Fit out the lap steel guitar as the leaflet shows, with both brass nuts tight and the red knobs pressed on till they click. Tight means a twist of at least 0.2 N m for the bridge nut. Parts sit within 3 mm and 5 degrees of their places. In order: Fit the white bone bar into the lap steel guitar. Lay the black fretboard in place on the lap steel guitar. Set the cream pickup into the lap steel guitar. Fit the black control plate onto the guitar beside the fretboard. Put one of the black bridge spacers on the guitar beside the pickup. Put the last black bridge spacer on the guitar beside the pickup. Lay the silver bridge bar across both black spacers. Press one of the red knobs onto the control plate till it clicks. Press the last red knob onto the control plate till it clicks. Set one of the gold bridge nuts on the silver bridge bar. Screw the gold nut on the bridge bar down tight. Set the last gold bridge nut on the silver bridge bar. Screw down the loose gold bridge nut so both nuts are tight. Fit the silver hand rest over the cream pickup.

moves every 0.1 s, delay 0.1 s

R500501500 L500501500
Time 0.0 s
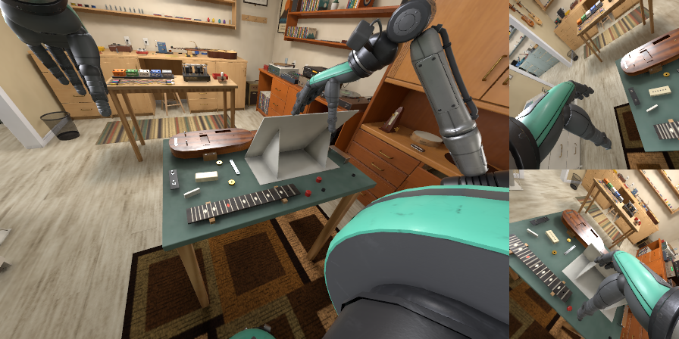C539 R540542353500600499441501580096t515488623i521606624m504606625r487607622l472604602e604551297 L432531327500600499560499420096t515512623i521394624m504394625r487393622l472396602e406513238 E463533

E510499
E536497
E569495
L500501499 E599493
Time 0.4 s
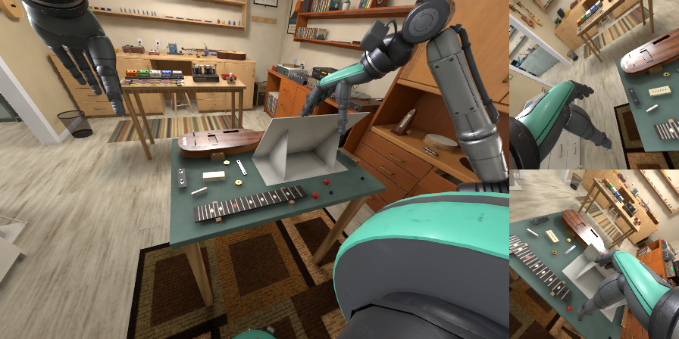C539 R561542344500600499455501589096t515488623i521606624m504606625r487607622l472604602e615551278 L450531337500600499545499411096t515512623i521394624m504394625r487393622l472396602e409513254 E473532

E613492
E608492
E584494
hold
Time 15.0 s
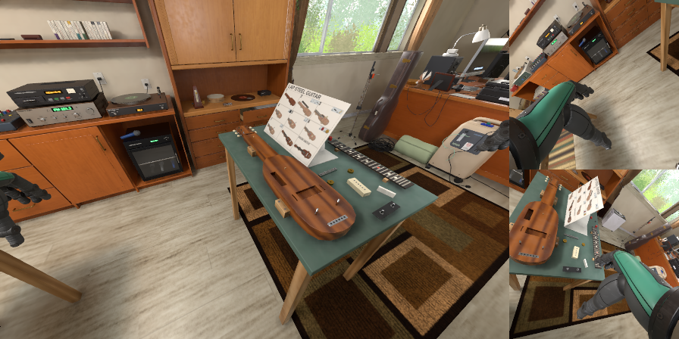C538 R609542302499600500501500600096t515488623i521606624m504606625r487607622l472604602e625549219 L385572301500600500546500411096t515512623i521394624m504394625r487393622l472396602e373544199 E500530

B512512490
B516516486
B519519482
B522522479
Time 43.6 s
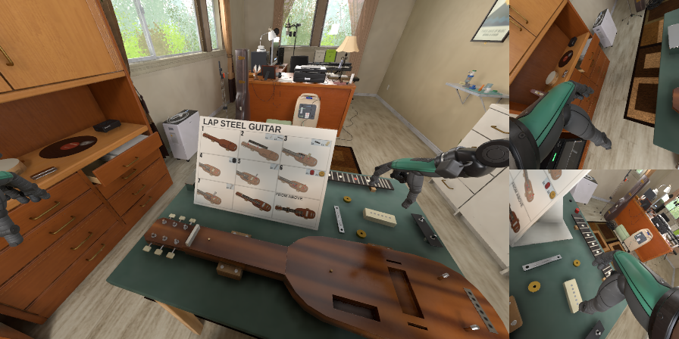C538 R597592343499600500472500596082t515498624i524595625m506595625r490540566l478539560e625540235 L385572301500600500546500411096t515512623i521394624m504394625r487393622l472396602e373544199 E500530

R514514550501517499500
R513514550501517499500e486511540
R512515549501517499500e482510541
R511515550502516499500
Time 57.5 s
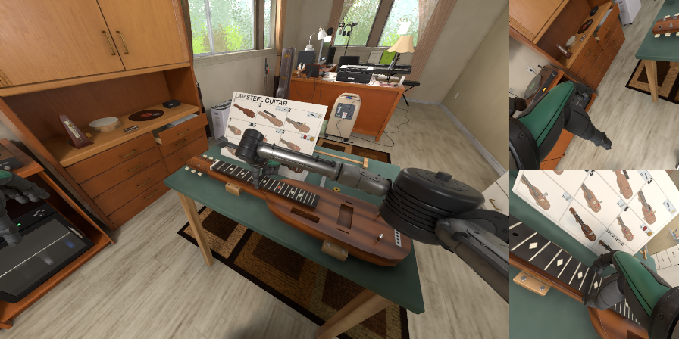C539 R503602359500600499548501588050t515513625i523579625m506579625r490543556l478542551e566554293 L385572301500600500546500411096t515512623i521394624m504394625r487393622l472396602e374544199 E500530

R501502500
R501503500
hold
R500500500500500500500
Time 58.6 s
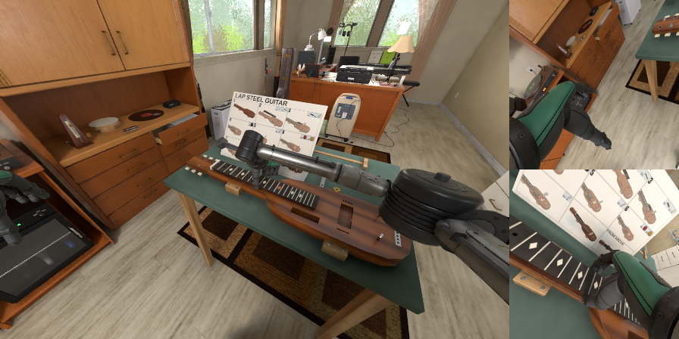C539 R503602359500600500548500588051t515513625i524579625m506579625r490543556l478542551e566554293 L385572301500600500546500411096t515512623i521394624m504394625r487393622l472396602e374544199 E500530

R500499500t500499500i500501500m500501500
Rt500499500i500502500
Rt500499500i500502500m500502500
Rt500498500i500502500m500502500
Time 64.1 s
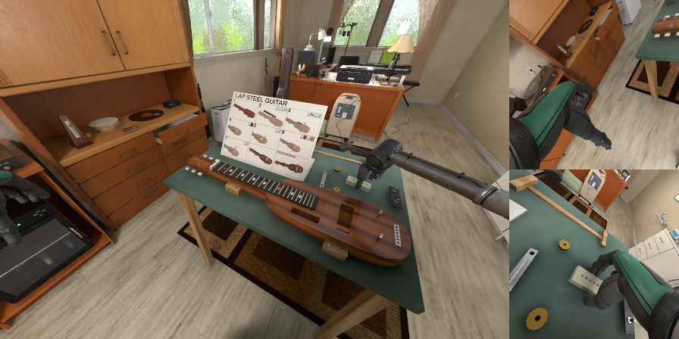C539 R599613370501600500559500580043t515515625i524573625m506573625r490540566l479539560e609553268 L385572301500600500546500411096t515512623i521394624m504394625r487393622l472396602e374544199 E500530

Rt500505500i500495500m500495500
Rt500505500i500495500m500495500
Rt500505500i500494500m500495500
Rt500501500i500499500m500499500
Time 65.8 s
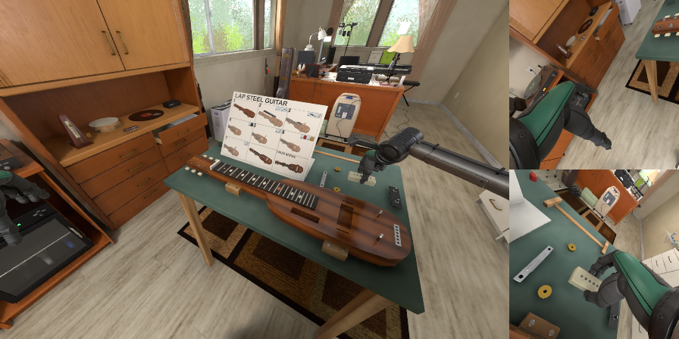C539 R593600362501600500533500594030t515522625i524566626m506566626r491541557l479541552e615548259 L385572301500600500546500411096t515512623i521394624m504394625r487393622l472396602e373544199 E500530

R487492484500482500500r499501499l500501499
R487493483500481501500
R487494482499481501500
R487495483499482500500r500502499
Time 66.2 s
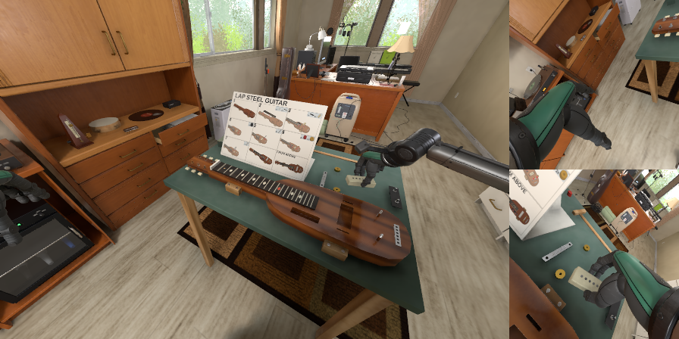C539 R588598356501600500509500600030t515522625i524566626m506566626r490542556l478542551e619546252 L385572301500600500546500411096t515512623i521394624m504394625r487393622l472396602e373544199 E500530

R487495483500482500500
R486495483500482500500
R486494483500482501500
R486494483499481501500
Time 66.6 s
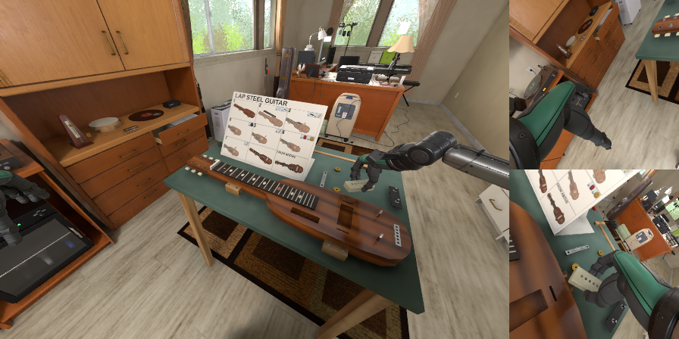C539 R582596349501600500482500598030t515522625i524566626m506566626r490543556l478542551e622545247 L385572301500600500546500411096t515512623i521394624m504394625r487393622l472396602e373544199 E500530

R487495483499481500500
R487495483499482500500
R487494483500482500500
R486494483500481500500
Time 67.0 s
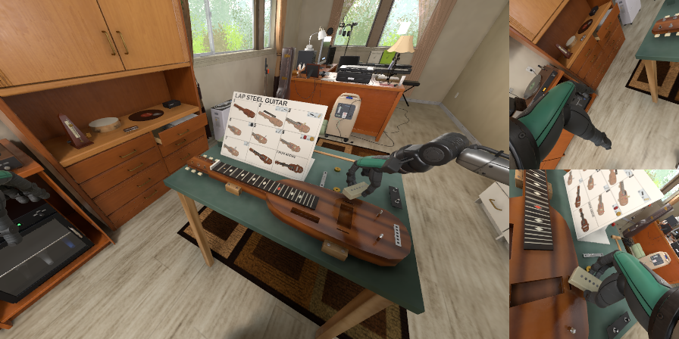C539 R575593340501600500453500588030t515522625i524566626m506566626r490543556l478542551e623543243 L385572301500600500546500411096t515512623i521394624m504394625r487393622l472396602e373544199 E500530

R486495483499481500500
R487495483499482501500
R487495483500482501500
R487496483500482500500
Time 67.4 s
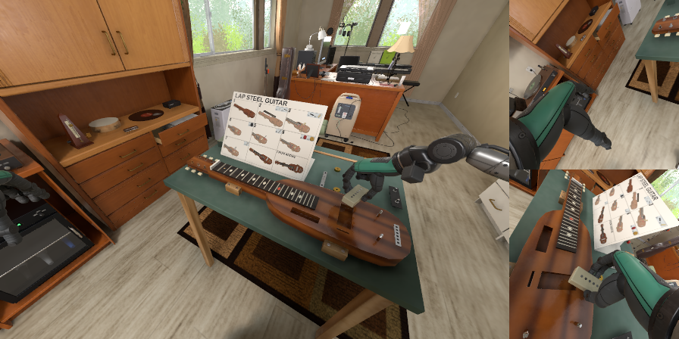C539 R570592334501600500433500574030t515522625i524566626m506566626r490543556l478542551e624543241 L385572301500600500546500411096t515512623i521394624m504394625r487393622l472396602e373544199 E500530

R487498483499482500500e500495501
R487501484499483500500e500497501
R489503487500485500500
R491509489499488500500
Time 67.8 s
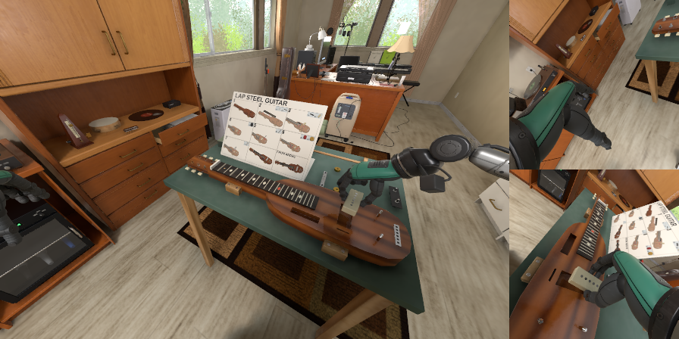C539 R565592327501600500416501554030t515522625i524566626m506566626r490543555l478542551e624542241 L385571301500600500546500411096t515512623i521394624m504394625r487393622l472396602e374544199 E500530

R494511492500491500500
R497513495500495500500
R499511498i498490497m500491496
R500506500
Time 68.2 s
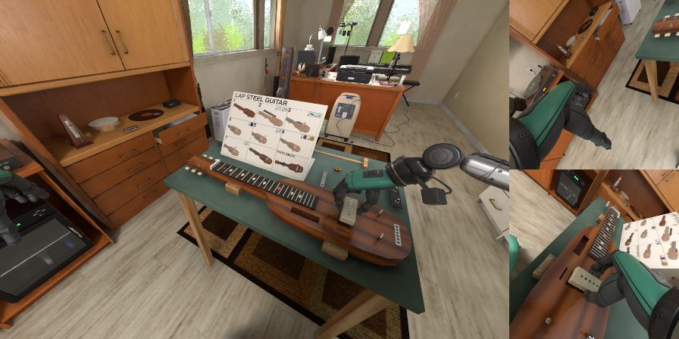C539 R563597325501600500412501548030t515522625i524566626m506566626r490543556l478542551e624543241 L385571301500600500546500411096t515512623i521394624m504394625r487393622l472396602e373544199 E500530

hold
hold
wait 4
R500500500500500501500
R501502501500499503500
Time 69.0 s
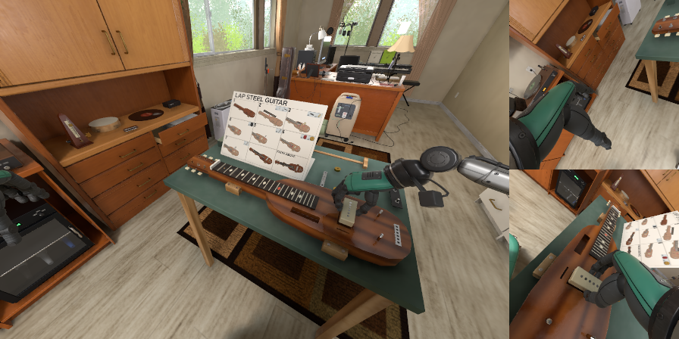C539 R563598325501600500412500548030t515521625i523566626m506566625r490543556l478542551e624543241 L385571301500600500546500411096t515512623i521394624m504394625r487393622l472396602e373544199 E500530

R501503502499498503500
R500504501
R500504500
R500503500
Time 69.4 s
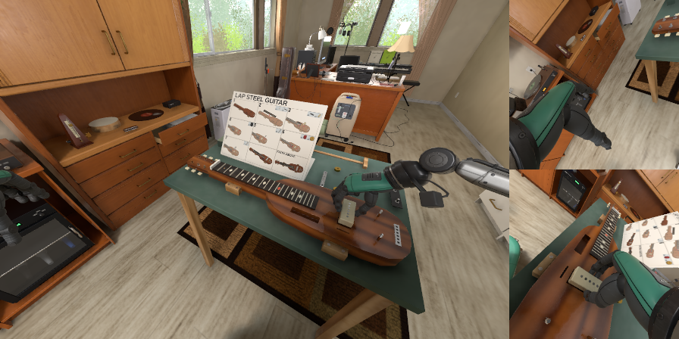C539 R564600325498600499412499547030t515521625i523566626m506566625r490543556l478542551e624544241 L385571301500600500546500411096t515512623i521394624m504394625r487393622l472396602e373544199 E500530

R500502500
hold
R500502500
R500503500
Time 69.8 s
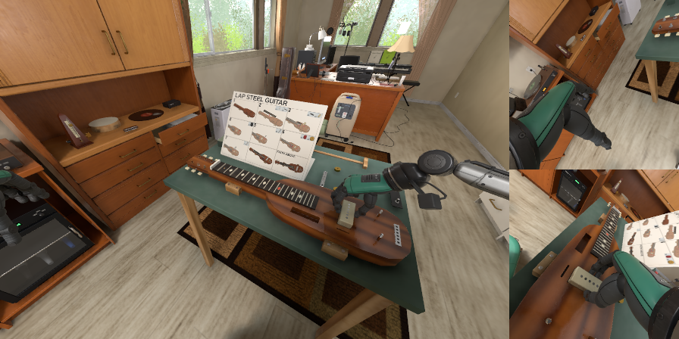C539 R564601326498600499412499547030t516521625i523566626m506566625r490543556l478542551e624544242 L385571301500600500546500411096t515512623i521394624m504394625r487393622l472396602e374544199 E500530

R500504500
hold
R500499500
hold
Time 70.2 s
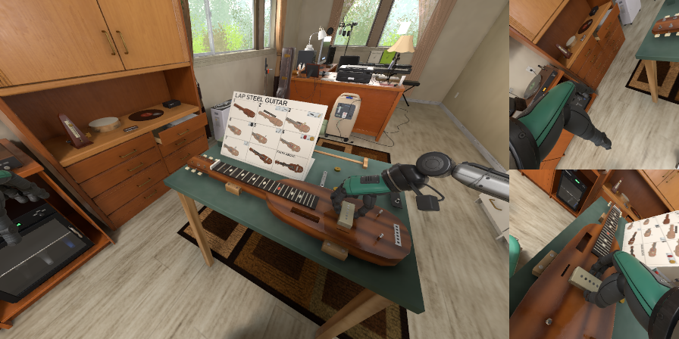C539 R564602326498600499411499547030t516521625i523566626m506566625r490543556l478542551e624544242 L385571301500600500546500411096t515512623i521394624m504394625r487393622l472396602e374544199 E500530

hold
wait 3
R500500500t500517496i499491497m500492497
Rt500508499i500496499m500497499
R500499500t500499500i500501500m500501500
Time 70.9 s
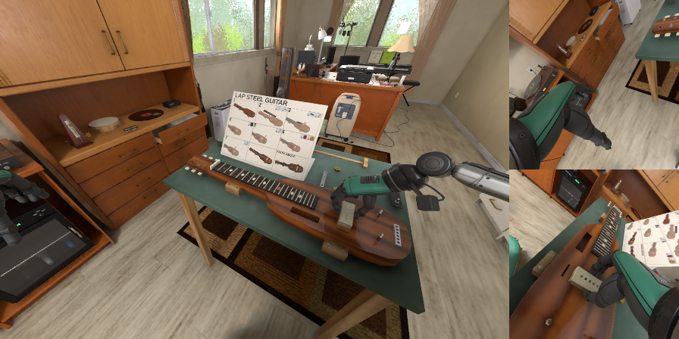C539 R564602326498600499412499547031t515521625i523567626m506567625r490543556l478542551e624544242 L385571301500600500546500411096t515512623i521394624m504394625r487393622l472396602e374544199 E500530

hold
Rt500499500i500502500m500501500
Rt500498500i500502500m500502500
Rt500496500i500504500m500504500
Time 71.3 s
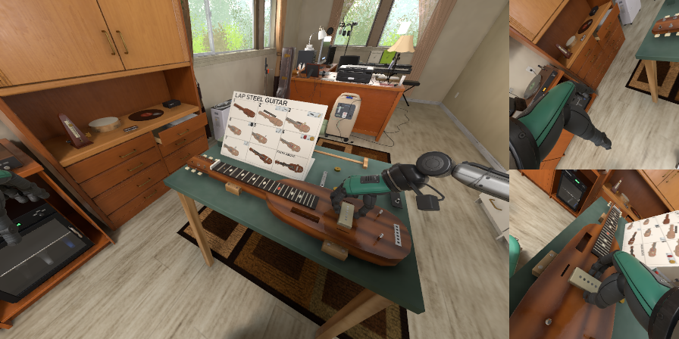C539 R564601326498600499412499547036t515518625i523569626m506569625r490543556l478542551e624544242 L385571301500600500546500411096t515512623i521394624m504394625r487393622l472396602e373544199 E500530

Rt500492500i500511500m500511500r500498504l500499504
Ri500512500m500512500l500499503
Rt500497500r500498507l501498506
Rr500500504l500499503
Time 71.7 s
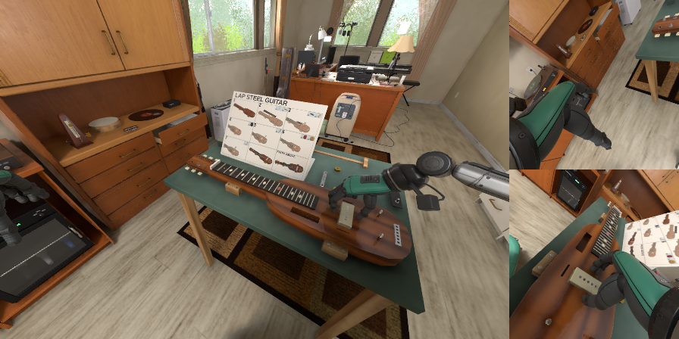C539 R564601326498600499412499547054t515512625i523581626m506580625r490541560l478540555e624544242 L385571301500600500546500411096t515512623i521394624m504394625r487393622l472396602e374544199 E500530

Rr500500502l500500503
Rr500500502l500500502
hold
Rr500500502
R500499500r500500502l501500501
R500498500
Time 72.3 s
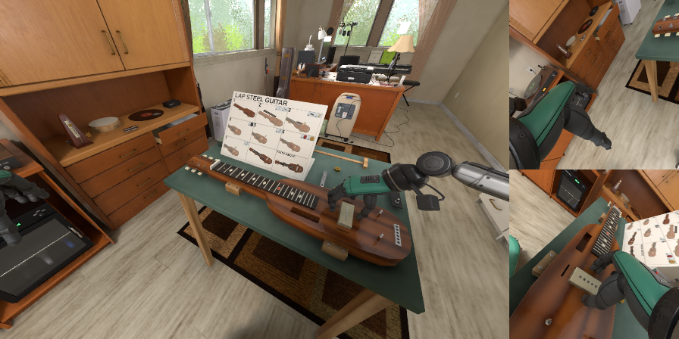C539 R564601326498600499412499547054t515512625i523582626m506581625r490541565l478539559e624544242 L385571301500600500546500411096t515512623i521394624m504394625r487393622l472396602e374544199 E500530

R500494500r500499501
R501488501
R504484507
R509484514
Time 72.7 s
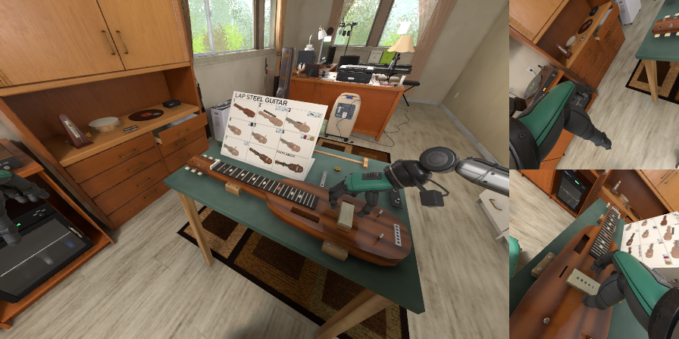C539 R564597327498600499412498547054t515512625i523582626m506581625r490540566l479539559e624543242 L385571301500600500546500411096t515512623i521394624m504394625r487393622l472396602e374544199 E500530

R513485521501501499500
R517487527
R517490527500501499500
R515493524500501499500
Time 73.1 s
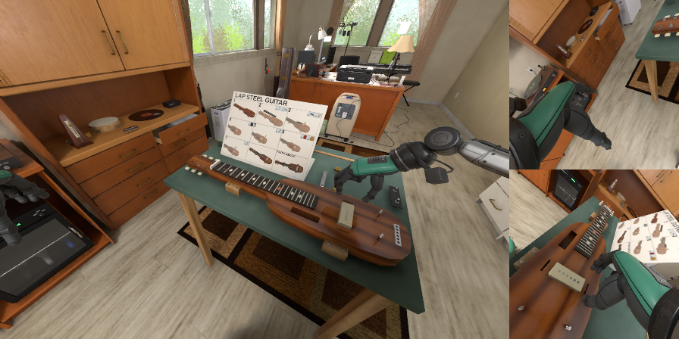C539 R572591338499600499412499548054t515512625i523582626m506581625r490540566l479539559e621545249 L385571301500600500546500411096t515512623i521394624m504394625r487393622l472396602e373544199 E500530

R510499517501501499500
R505505508
R502506502
hold
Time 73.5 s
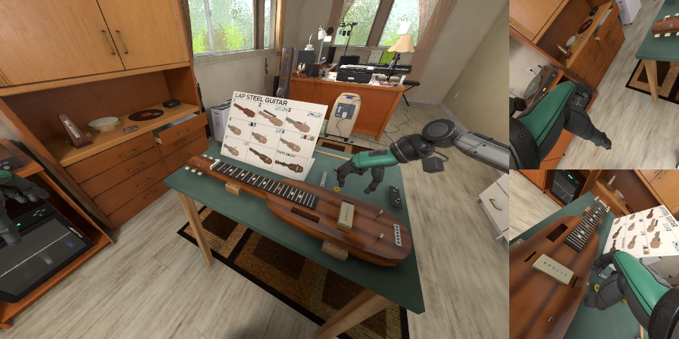C539 R574593342500600500412499548054t515512625i523582626m506581625r490540566l479540559e620546252 L385571301500600500546500411096t515512623i521394624m504394625r487393622l472396602e374544199 E500530

R500501500
hold
hold
B500496501
B500487502
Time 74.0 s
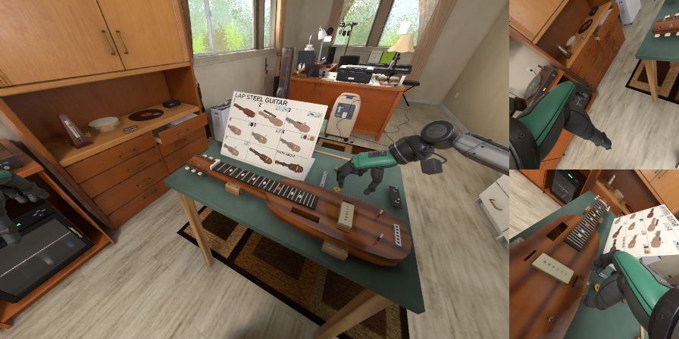C539 R574593342500600500412500548054t515512625i523582626m506581625r490540566l479539559e620546252 L385572301500600500546500411096t515512623i521394624m504394625r487393622l472396602e374544199 E500530

B499476503
R504501500 B499466505
B499457507
B499450508
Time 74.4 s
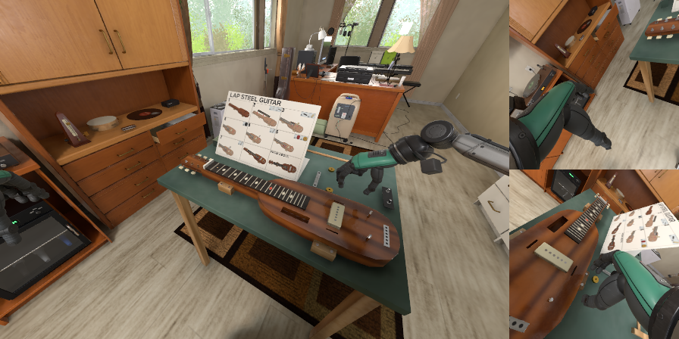C539 R574593342500600500412500548054t515512625i523582626m506581625r490540566l479539559e617546252 L385571301500600500546500411096t515512623i521394624m504394625r487393622l472396602e371544199 E500530

B499446508
B500445508
B500447508
B499451507
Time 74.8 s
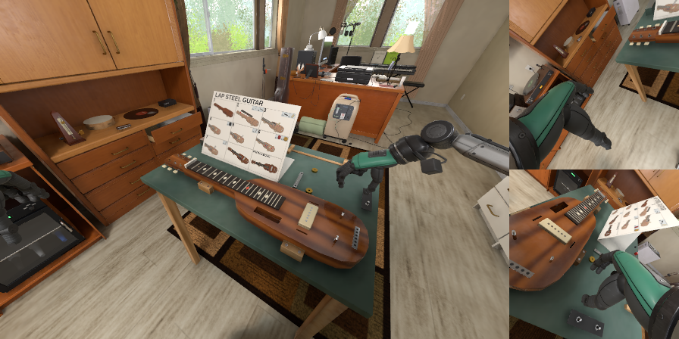C539 R574593342500600500412499548054t515512625i523582626m506581625r490540566l479540559e619546252 L385571301500600500546500411096t515512623i521394624m504394625r487393622l472396602e373544199 E500530

B499458507
B499466505
B499476504
B500488502
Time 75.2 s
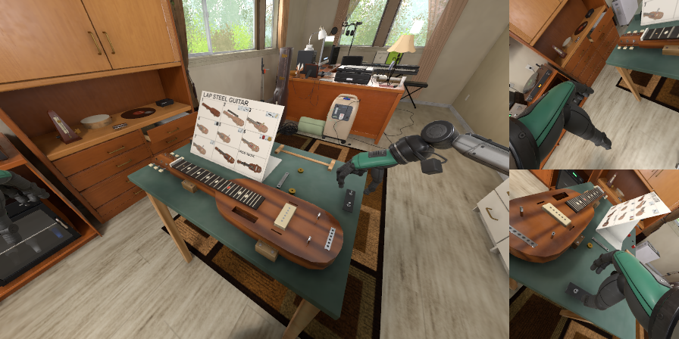C539 R573593342499600500412499548054t515512625i523582626m506581625r490540566l479539559e618546252 L385571301500600500546500411096t515512623i521394624m504394625r487393622l472396602e372544199 E500530

hold
hold
hold
hold
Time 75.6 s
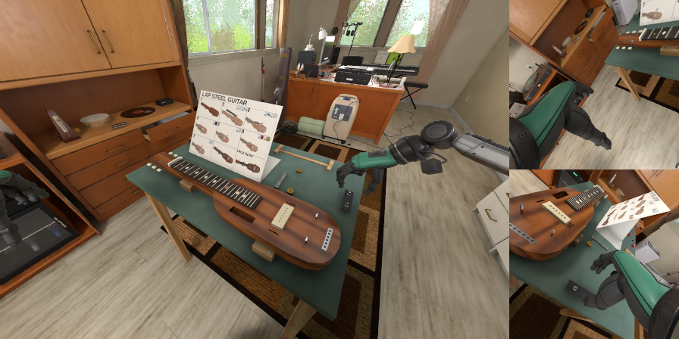C539 R574593342500600500412500548054t515512625i523582626m506581625r490540566l479540559e620546252 L385572301500600500546500411096t515512623i521394624m504394625r487393622l472396602e374544199 E500530

hold
hold
hold
hold
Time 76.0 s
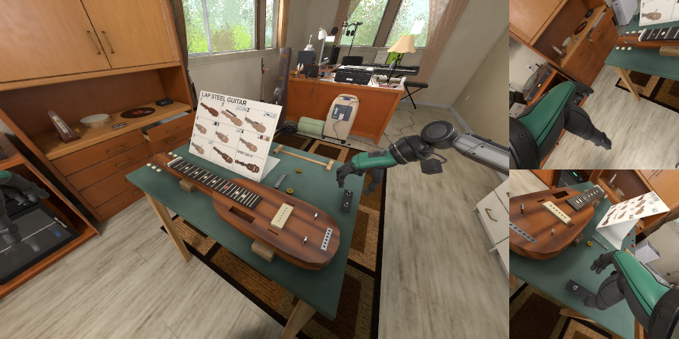C539 R574593342500600500412499548054t515512625i523582626m506581625r490540566l479539559e620546252 L385571301500600500546500411096t515512623i521394624m504394625r487393622l472396602e374544199 E500530

hold
R500499500
R501494500
R501490501
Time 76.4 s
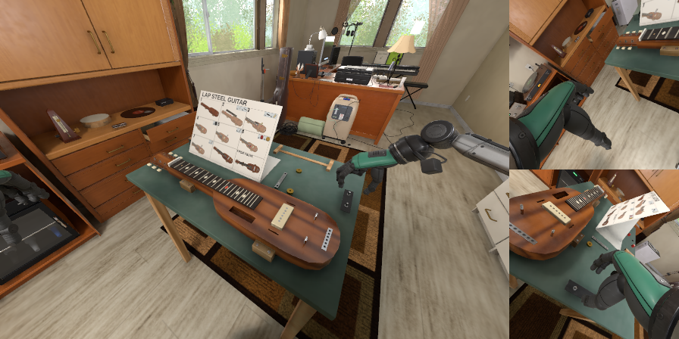C539 R574592342500600500412500548054t515512625i523582626m506581625r490540566l479539559e620545252 L385571301500600500546500411096t515512623i521394624m504394625r487393622l472396602e373544199 E500530

R503497504
R506507508
R508517510500501500500
R508523510
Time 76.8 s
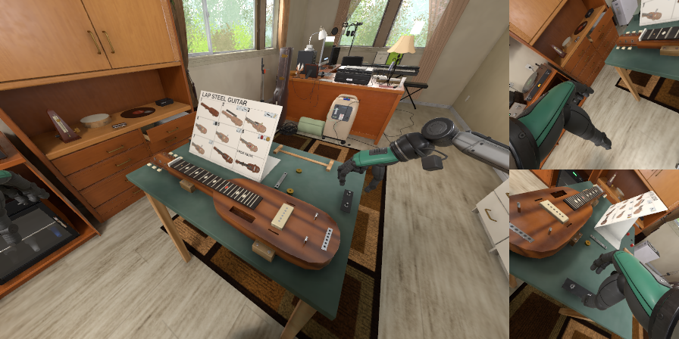C539 R576594345500600500413499549054t515512625i523582626m506581625r490540566l479539559e619547254 L385571301500600500546500411096t515512623i521394624m504394625r487393622l472396602e374544199 E500530

R507523508
R505520505501500499500
R503515503
R501510501
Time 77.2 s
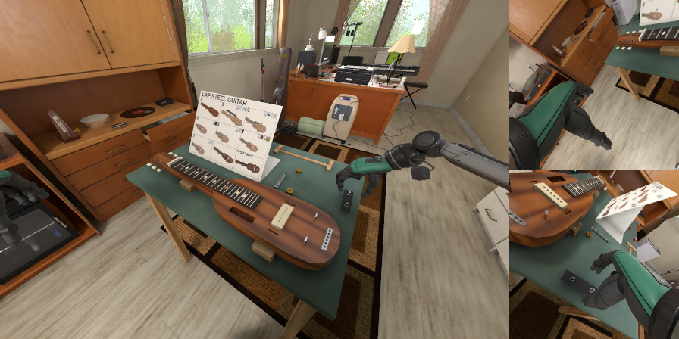C539 R578603348500600501413500549054t515512625i523582626m506581625r490540566l479539559e617549256 L385571301500600500546500411096t515512623i521394624m504394625r487393622l472396602e374544199 E500530

R500505500
hold
hold
hold
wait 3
